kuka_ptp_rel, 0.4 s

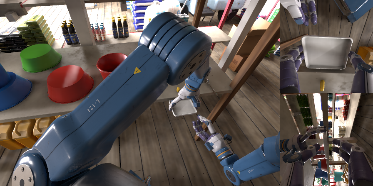R joints 102 -10 99 132 -90 3, 575 22 707, 54 84 0, 0 0 -100, 32, tips 0 -25 145, 12 24 147, -12 24 147. L joints 130 -17 83 13 -44 -41, 599 116 720, 3 3 -100, -70 71 0, 115, tips 0 66 146, 12 -66 147, -12 -66 148. Torso joints 528. Camera 139 47 1289, 53 40 -75, 59 -81 -1

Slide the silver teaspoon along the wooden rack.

R: PTP_REL {A1 -0.60, A2 1.01, A3 -3.41, A4 5.99, A5 2.07, A6 1.46}
R: GRIP(20.3)
R: SET_thumb({thumb_x 0.0, thumb_y 3.0, thumb_z -0.5})
R: SET_index({index_x 0.0, index_y -2.0, index_z -0.5})
R: SET_middle({middle_x 0.0, middle_y -2.5, middle_z -0.5})
L: PTP_REL {A1 1.07, A2 0.97, A3 2.62, A4 -0.10, A5 1.48, A6 -1.12}
L: GRIP(100.3)
